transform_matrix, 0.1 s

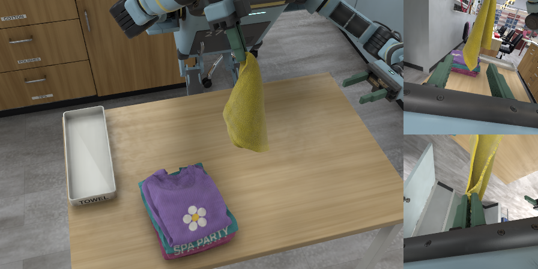R 624 -150 1244, 48 23 -84, -75 60 -26, 4. L 619 172 1067, 20 -98 1, -98 -20 0, 58. Base. Camera 1327 -414 1828, -64 16 -75, 24 97 1
right matrix: -0.447 -0.752 0.484 0.624 -0.762 0.603 0.234 -0.150 -0.469 -0.264 -0.843 1.244; gripper: 0.004
left matrix: -0.003 -0.980 0.199 0.619 0.007 -0.199 -0.980 0.172 1.000 -0.001 0.007 1.067; gripper: 0.058
base: 0.000 0.000 0.000

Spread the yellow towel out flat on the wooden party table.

right matrix: -0.550 -0.705 0.448 0.623 -0.676 0.691 0.258 -0.140 -0.491 -0.161 -0.856 1.240; gripper: 0.001
left matrix: -0.003 -0.983 0.181 0.619 0.007 -0.182 -0.983 0.167 1.000 -0.001 0.007 1.060
